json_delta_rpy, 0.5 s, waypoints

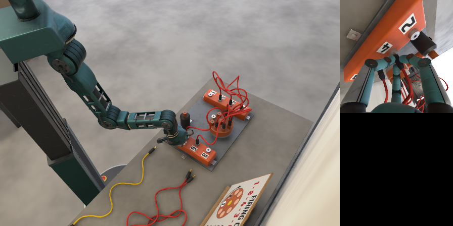R 452 -156 95, 58 30 -76, 52 58 62, 12, tips 0 -12 153, 14 8 151, -12 7 149. Base. Camera 149 -841 1180, 20 61 -77, 91 -40 -8

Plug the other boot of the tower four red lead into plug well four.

{"arm": {"position": {"x": 0.0, "y": 0.3, "z": -1.9}, "rotation": {"roll": 0.0, "pitch": 0.2, "yaw": 0.0}, "grip": 0.13, "thumb": {"thumb_x": 0.0, "thumb_y": -4.6, "thumb_z": 0.0}, "index": {"index_x": 2.1, "index_y": 1.6, "index_z": 0.7}, "middle": {"middle_x": -2.1, "middle_y": 1.6, "middle_z": 0.6}}}
